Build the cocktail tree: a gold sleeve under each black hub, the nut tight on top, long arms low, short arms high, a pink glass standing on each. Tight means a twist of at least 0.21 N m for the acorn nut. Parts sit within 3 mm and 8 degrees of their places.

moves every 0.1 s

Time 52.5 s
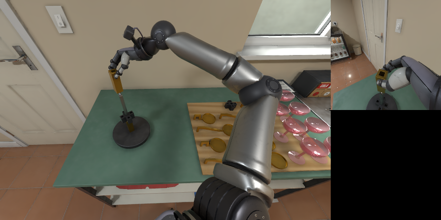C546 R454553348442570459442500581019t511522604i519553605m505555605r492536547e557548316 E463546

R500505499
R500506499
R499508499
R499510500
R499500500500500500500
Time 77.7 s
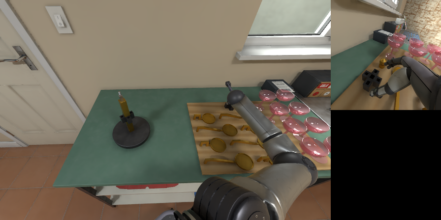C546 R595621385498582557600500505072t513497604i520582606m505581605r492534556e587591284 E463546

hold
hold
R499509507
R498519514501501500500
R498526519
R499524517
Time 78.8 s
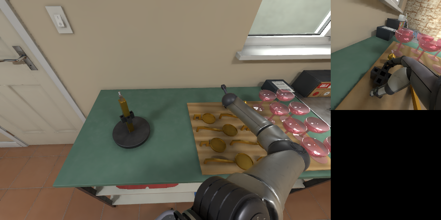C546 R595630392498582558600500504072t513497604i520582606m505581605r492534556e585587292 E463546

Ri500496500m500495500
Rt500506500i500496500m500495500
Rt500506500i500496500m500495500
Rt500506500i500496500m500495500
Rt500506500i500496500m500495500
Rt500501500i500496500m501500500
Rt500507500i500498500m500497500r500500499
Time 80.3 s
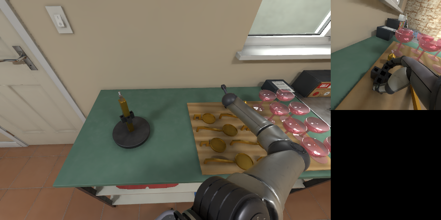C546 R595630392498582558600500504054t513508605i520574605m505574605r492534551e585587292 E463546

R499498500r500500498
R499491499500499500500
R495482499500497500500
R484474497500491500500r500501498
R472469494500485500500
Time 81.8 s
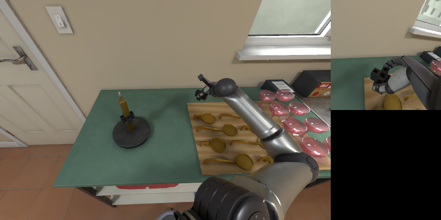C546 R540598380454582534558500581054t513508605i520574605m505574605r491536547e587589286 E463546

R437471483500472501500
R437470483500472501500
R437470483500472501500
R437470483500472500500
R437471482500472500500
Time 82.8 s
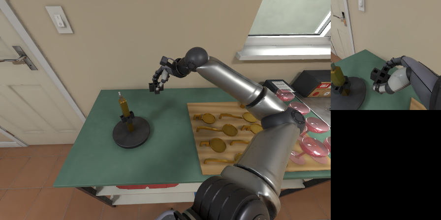C546 R485572362444582486475500597054t513508605i520574605m505574605r491536547e576566306 E463546

R441472481500472500500
R444474481500473500500
R455480483500479501500
R468487487500485501500
R483493492500492501500
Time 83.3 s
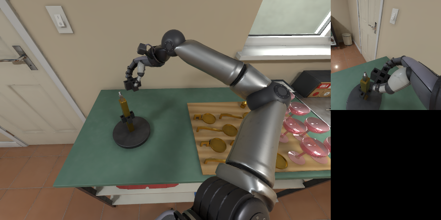C546 R466564355452582468445500583054t513508605i520574605m505574605r491536547e563551314 E463546

R492497496
hold
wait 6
R500498498
hold
hold
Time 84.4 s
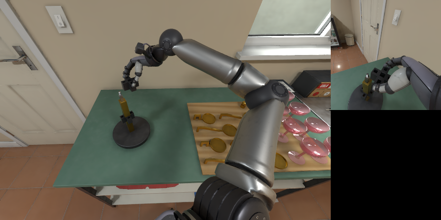C546 R464563354452582467443500582054t513508605i520574605m505574605r491536547e562551314 E463546

hold
R489497491500499499500
R478496484
R471497480500499499500
R474499482
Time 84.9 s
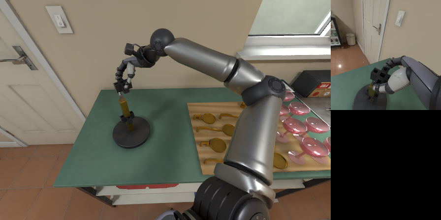C546 R458563349453582467443501582054t513508605i520574605m505574605r491536547e559548315 E463546

R483500488
hold
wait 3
R499500498
hold
R499502499
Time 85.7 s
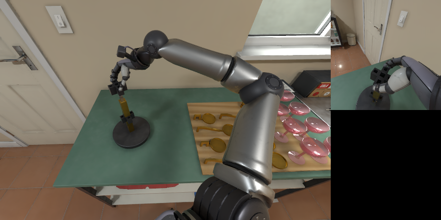C546 R454563347453582467443501582054t513508605i520574605m505574605r491536547e556546316 E463546

R499504499
R499506499
R500506499
R500505499
R500505499
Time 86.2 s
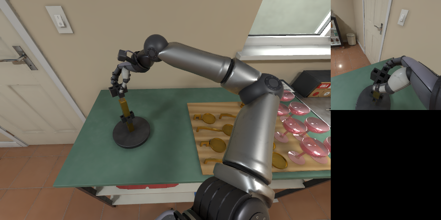C546 R454566347453582467442501582054t513508605i520574605m505574605r491536547e557547316 E463546

R500505499
R500505499
R499505499
R499505499
R499506498
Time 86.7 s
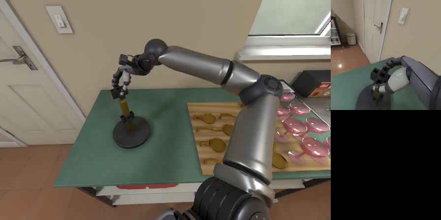C546 R454568347453582467443501582054t513508605i520574605m505574605r491536547e557548316 E463546

R500506498
R500506498
R500505498
R500505498
R499506498t503530493i500484499m498483497r500501500
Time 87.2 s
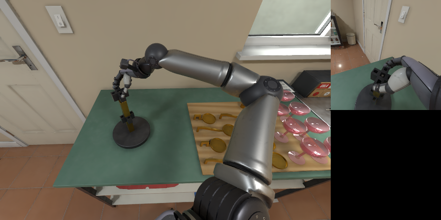C546 R454571347453582467443500582054t512508605i520574605m506574605r491536547e558549316 E463546

R499506498
R500506498
R500506498
R500506498
R500505498
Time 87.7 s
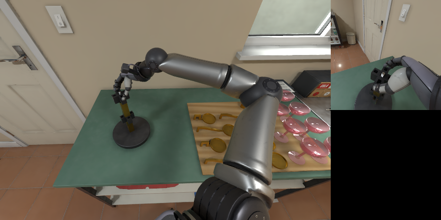C546 R454574347453582467443500582054t512508604i520575605m504574605r491537547e558549316 E463546

R500505498
hold
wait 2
R499503498t501515498i500492500m500491499
Rt499500500i499500500m500499500
Rt500499500i500502500m500501500
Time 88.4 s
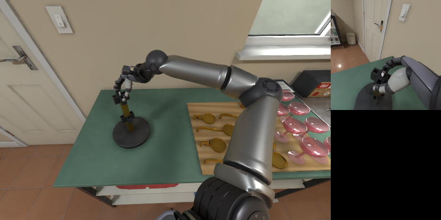C546 R454575347453582467443500582055t513507604i520575605m505575605r491537547e558550316 E463546

R499502498t500498500i500503500m500503500
Rt500497500i500503500m500503500
Rt500489499i500507500m500507500r500499502
Rt500487500i500511499m500512500r500498505
Rt500489500r501498505
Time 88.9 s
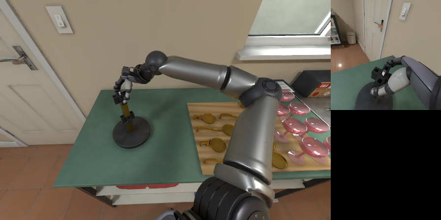C546 R454576347453582467443501582075t513497604i520585605m505584605r491535549e558550316 E463546

Rt500493499m501506500r501498506
hold
R500498499r500500503
R506488503
R513475509e504501498
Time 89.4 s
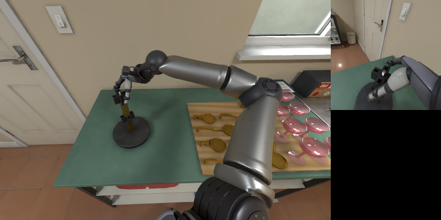C546 R455575347453582467443501582080t513490603i520589604m505590605r492534555e559550316 E463546

R518467512e504501498
R518468512
R513477508
hold
hold
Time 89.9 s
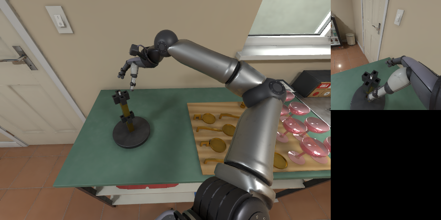C546 R461564352453582467443501582080t513490603i520589604m505590605r492534555e560549315 E463546

hold
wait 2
Ri498500500m499491501
Ri495500500m498469493
Ri494500500m499453474
Ri495500500m501459462
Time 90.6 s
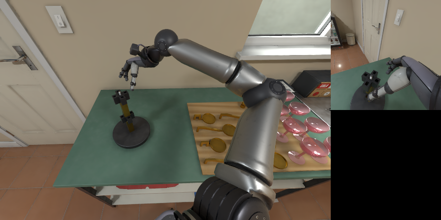C546 R461563352453582467443501582067t513490603i515589604m504549590r492534555e560549315 E463546

Ri497500500m501478468
hold
Rm500498494
Rm500500495
R503499500t500511501i500494501
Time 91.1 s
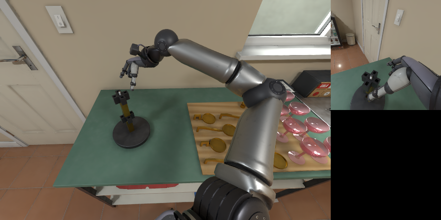C546 R461563352453582467443501582060t513490603i513588604m505537564r492534555e560549315 E463546

R511498504501501499500t500517501i500488501
R524499510501504498500i500488501
R540504518502507497500t500512500i500491499
R554509523502510496500i500491499
R563514527503511496500t500509500i500496500
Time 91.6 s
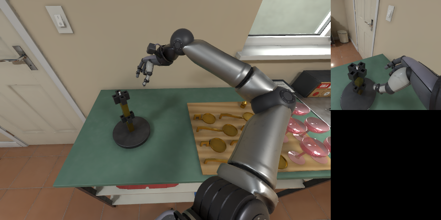C546 R477565359453584473450501587031t513510604i513571605m505537562r492534555e566554312 E463546

R567516528503512495500t500502500
R568517528503512494500t500504500i500494500
R568518527502513494500t501513498i501484498m500500498r500500498
R568518527502513494500t500501500i500499500m500499500r500500501
R568518527502514494500t500495500i500504500r500500501
